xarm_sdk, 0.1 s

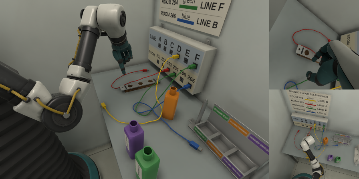R 445 -302 162, -5 -28 -96, 76 62 -21, 16, tips 15 25 124, 16 69 125, 6 44 74, -10 40 66, -21 39 60. Base. Camera 39 -631 442, 66 45 -60, 54 -84 -2
arm.set_servo_cartesian([445.1, -301.9, 161.9, -167.4, 10.3, 131.6])
arm.set_gripper_position(144)
arm.move_thumb(15.1, 25.0, 124.1)
arm.move_index(15.5, 68.9, 125.2)
arm.move_middle(6.3, 43.8, 74.3)
arm.move_ring(-9.7, 40.5, 65.7)
arm.move_little(-21.0, 39.2, 59.6)
base.move(0.0, 0.0, 0.0)

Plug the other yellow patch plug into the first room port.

arm.set_servo_cartesian([441.0, -301.9, 160.5, -166.3, 11.6, 141.3])
arm.set_gripper_position(143)
arm.move_thumb(15.2, 25.0, 124.1)
arm.move_index(15.1, 69.5, 124.7)
arm.move_middle(6.1, 43.1, 73.7)
arm.move_ring(-9.8, 40.3, 64.8)
arm.move_little(-21.5, 39.3, 59.1)
base.move(0.0, -0.1, 0.0)
